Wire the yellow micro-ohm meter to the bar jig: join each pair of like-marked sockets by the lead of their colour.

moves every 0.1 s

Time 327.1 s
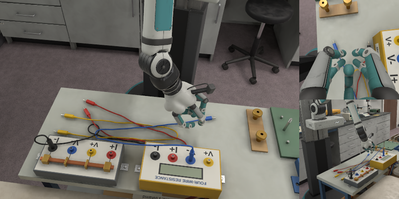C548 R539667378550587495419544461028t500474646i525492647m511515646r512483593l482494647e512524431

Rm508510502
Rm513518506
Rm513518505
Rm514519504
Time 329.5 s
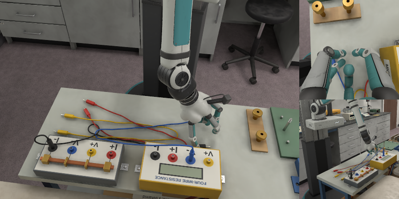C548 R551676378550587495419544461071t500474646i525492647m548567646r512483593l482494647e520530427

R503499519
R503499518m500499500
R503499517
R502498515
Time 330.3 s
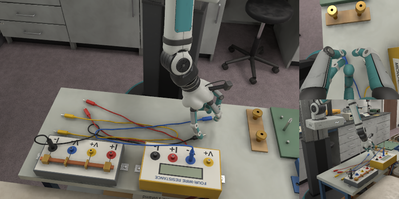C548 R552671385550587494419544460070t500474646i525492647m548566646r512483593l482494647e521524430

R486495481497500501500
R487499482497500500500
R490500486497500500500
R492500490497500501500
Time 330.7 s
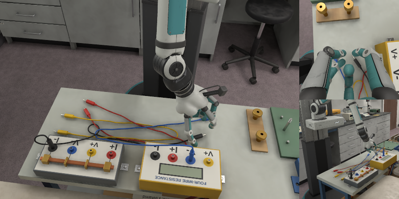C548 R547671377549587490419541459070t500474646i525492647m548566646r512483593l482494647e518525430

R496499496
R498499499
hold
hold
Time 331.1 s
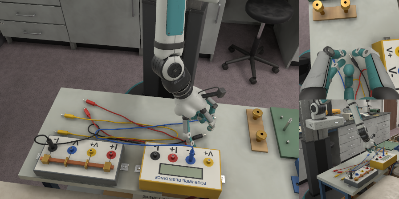C548 R546671375548587489419540458070t500474646i525492647m548566646r512483593l482494647e517526429

Rm494492501
Rm486481503
hold
Rm489486503
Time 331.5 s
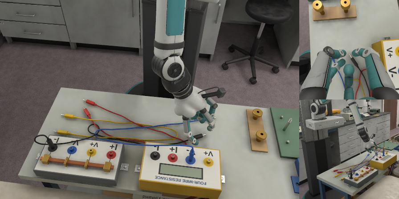C548 R546671375548587489419540458057t500474646i525492647m536550649r512483593l482494647e517526429

Rm491487502
Rm491487501
Rm490487500
Rm490487499
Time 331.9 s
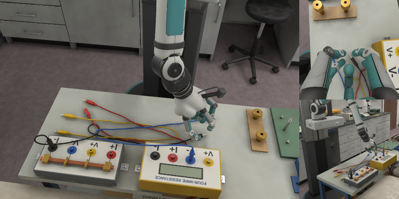C548 R546671375548587489419540458045t500474646i525492647m526536650r512483593l482494647e517526429

Rm490487499
Rm491487498
Rm491487498
Rm492488497
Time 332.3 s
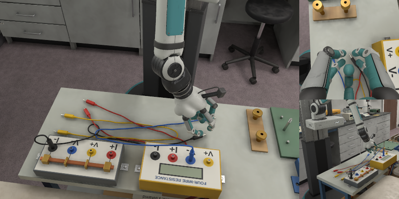C548 R546671375548587489419540458033t500474646i525492647m515521649r512483593l482494647e517526429

R500499501500499500500
R499500500500496500500
R498501499500492501500
R497502498500489502500
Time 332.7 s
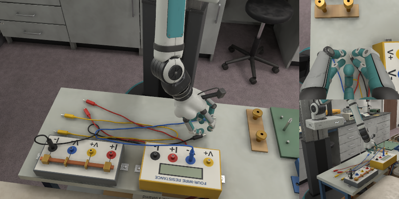C548 R546671375548587493422539451028t500474646i525492647m511515647r512483593l482494647e517527429

R496502496499486503500
R496502496499484503500
R496502496500483504500
R496502496500483504500
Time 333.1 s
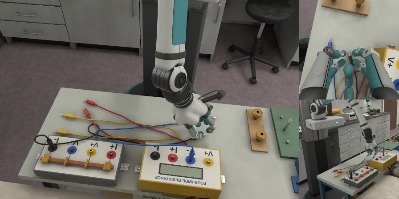C548 R544673373544590504434535434028t500474646i525492647m511515647r512483593l482494647e518530427

R496502496500483503500
R496503497500485503500
R497503497499487503500
R498507498499489502500
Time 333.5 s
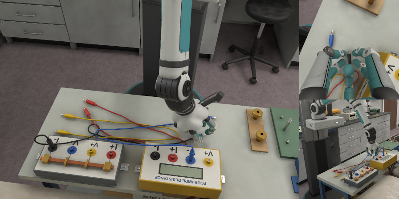C548 R542675371538592512448532421028t500474646i525492647m511515647r512483593l482494647e519534425

R498512499500492501500
R499514500500496501500
R500513501
R500507501
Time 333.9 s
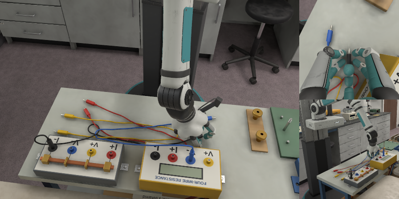C548 R542680371537592514452532418027t500474646i525492647m511514646r512483593l483494646e519540422

hold
Rm499502501l499501501
Rm499503501l498502501
Rm492493499l509505499
Rm489488493l514506494
Rm490489493
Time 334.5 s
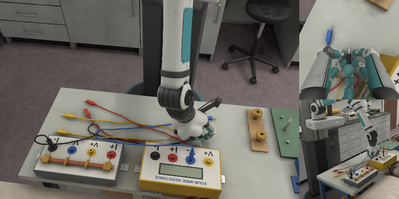C548 R542680371537592514452532418024t500474646i525492647m507510646r512483593l488496646e519540422

Rm493495495l507505496
Rl506506496
R499499502
hold
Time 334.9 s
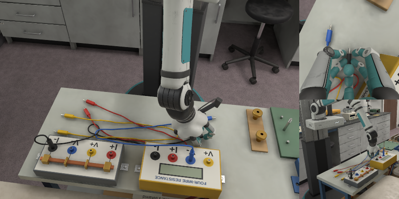C548 R542681371537592514452532418024t500474646i525492647m507510646r512483593l489496646e519540422

hold
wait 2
Rm489486489l517506489
hold
hold
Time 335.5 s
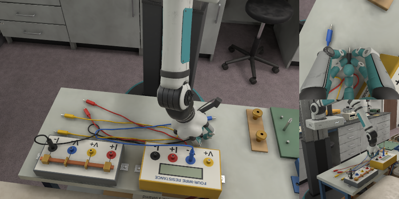C548 R542681371537592514452532418023t500474646i525492647m509507645r512483593l491494645e519540422

Rl515509490
Rm487489490
hold
hold
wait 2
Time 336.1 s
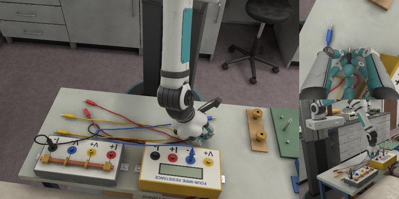C548 R542681371537592514452532418023t500474646i525492647m509507645r512483593l491494645e519540422

R500485501498499501500
R500470501495498502500
R498458500491496503500
R496455500488495505500
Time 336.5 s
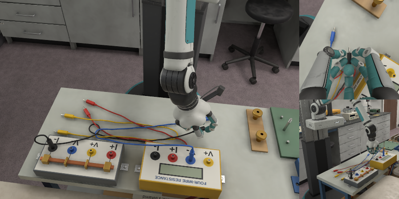C548 R542668370533594507454522414023t500474646i525492647m509507645r512483593l491494645e520530427

R493459498486494507500
R492468497485494508500
R490475496485493508500
R490478495485493509500
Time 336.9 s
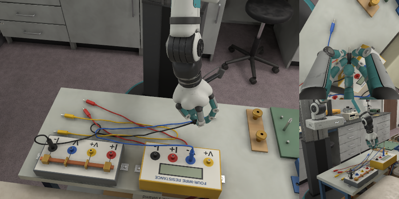C548 R538655368522597488462497408023t500474646i525492647m509507645r512483593l491494645e522515437

R489481494485493509500
R488483494486492509500
R487485494486492509500
R487487493486492510500
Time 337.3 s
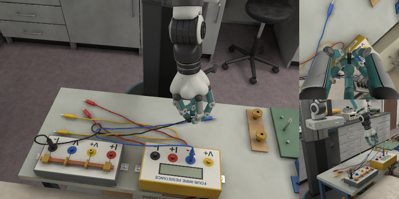C548 R532648364511595469475473407023t500474646i525492647m509507645r512483593l491494645e523508444

R487491494486492510500
R488494495486493510500
R490496496486494510500
R491497497486495510500
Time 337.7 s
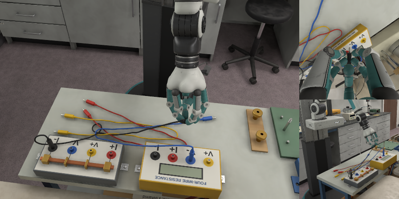C548 R528646361501587452490452413023t500474646i525492647m509507645r512483593l491494645e523505446

R489498496486494510500
R486499494487493511500
R484499493488492512500
R484498492488492512500
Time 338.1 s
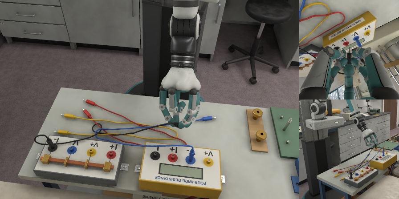C548 R522645357494577436508436423023t500474646i525492647m509507645r512483593l491494645e523506445

R485497492488493512500
R486496493487493511500
R486495493487494511500
R486494493487494511500
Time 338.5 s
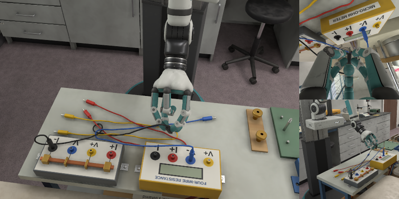C548 R516643353489562422526426438023t500474646i525492647m509507645r512483593l491494645e522510441

R486493493486494512500
R486494493486495512500
R486498493487495511500
R488504494488495511500
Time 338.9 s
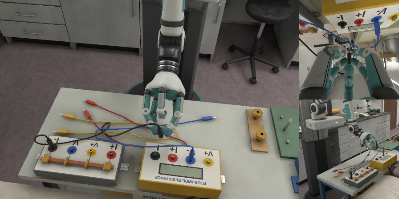C548 R510642349487544411544422455023t500474646i525492647m509507645r512483593l491494645e519516436

R491516497490496510500
R495525499493497508500
R498525500496497505500
R499518501498498503500
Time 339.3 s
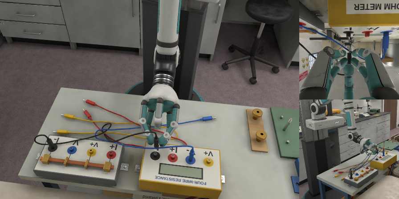C548 R508651348488535407554424464023t500474646i525492647m509507645r512483593l491494645e517528428

R499509502
hold
hold
hold
R500500501501500500500
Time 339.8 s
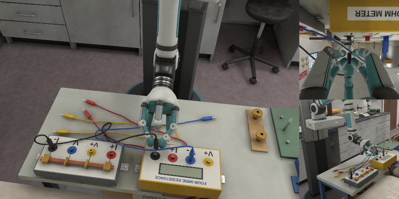C548 R508653348487534407555424465023t500474646i525492647m509507645r512483593l491494645e517531426

R499502500503500501500
R499504500504500501500
R499505501504500501500
R500504501503500501500
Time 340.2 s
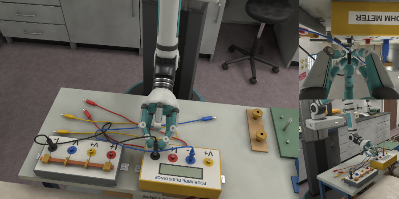C548 R508655348487539409556427461023t500474646i525492647m509507645r512483593l491494645e517531427

R500504500503500501500
R499504501
R499504501
R499504502
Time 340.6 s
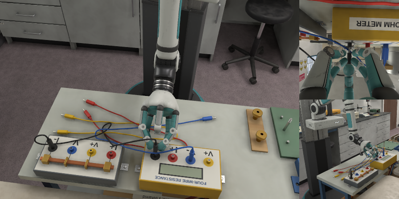C548 R508657348487541410556428459023t500474646i525492647m509507645r512483593l491494645e517532426

R500504502
R500504502
R500505502
R499506503
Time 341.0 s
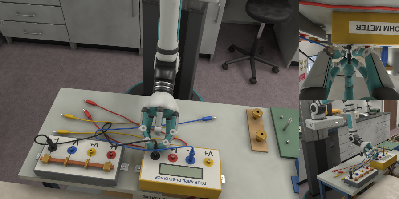C548 R508659348487541410556428459023t500474646i525492647m508508645r512483593l490496646e517533425

R499506503
R499505502
R500504502
hold
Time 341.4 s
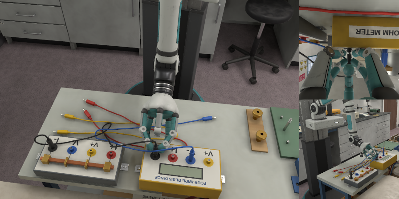C548 R508660348487541410556428459023t500474646i524492647m507510646r512483593l489497646e517535425

hold
Ri503498501m498498497l503501497
Rm506508500l491497500
R499502502i505497501
Ri506495501m507507500l491496500
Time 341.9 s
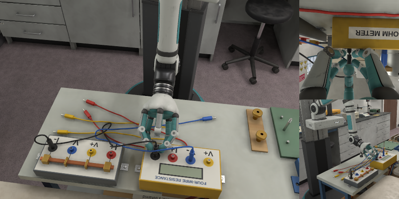C548 R508661348487541410556428459027t500474646i523494646m510514645r512483593l484495645e517535424

Ri509493502
Ri511490503m500501501l499499501
Ri512488504m498499501l501501501
Ri513487504m498498500l502501500
